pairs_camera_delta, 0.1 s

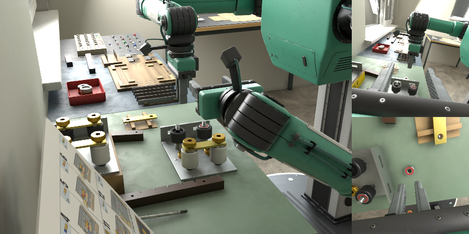R 17 -53 1085, 3 91 42, -26 -39 88, 17. L 68 -64 783, -27 -35 90, 96 -15 23, 58. Base. Camera 504, -3 -91 -42

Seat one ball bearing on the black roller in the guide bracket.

R: position x=-2 y=-2 z=-3 rotation rx=-0.1 ry=+0.0 rz=+0.0 grip=+15 | L: position x=+0 y=+0 z=+0 | base forward=+0 left=+0 turn_left=+0.0
